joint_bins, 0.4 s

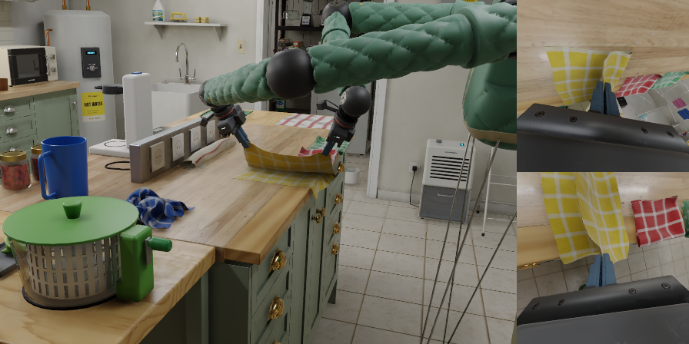R joints 95 12 -121 123 61 -93 112, 567 26 1014, 44 -34 -83, 0 -93 38, 2. L joints 77 26 -93 74 115 -79 -143, 837 24 1011, -41 -38 -83, 0 -91 42, 2. Torso joints 857. Base. Camera 265 1575 1400, 31 -91 -28, -94 -33 2

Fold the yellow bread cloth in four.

121 112 124 114 129 119 127 0 116 138 135 128 136 139 106 0 128 128 128 128
